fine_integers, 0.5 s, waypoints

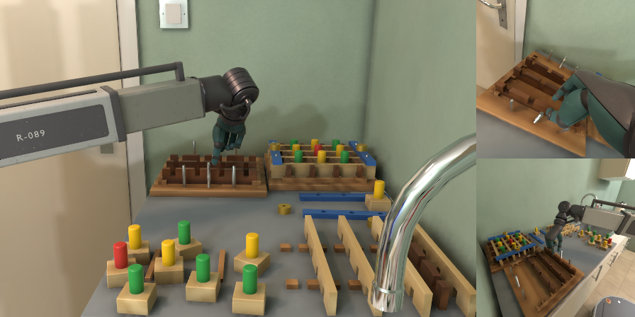R 632 246 1012, -24 7 -97, 31 95 -1, 5, tips 15 31 122, 15 66 123, 6 36 86, -8 31 78, -18 32 70. Base. Camera 395 -814 1338, 26 92 -29, 96 -27 1
63173,24626,101204,-4532,-28593,-419,523,1502,3066,12172,1542,6578,12270,597,3600,8647,-837,3149,7797,-1772,3167,6978,0,0,0

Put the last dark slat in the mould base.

68011,15300,103829,-8848,-27791,-1004,326,1535,3122,12236,1547,6403,12262,595,3586,8707,-938,3157,7807,-1775,3273,7096,6,-22,0
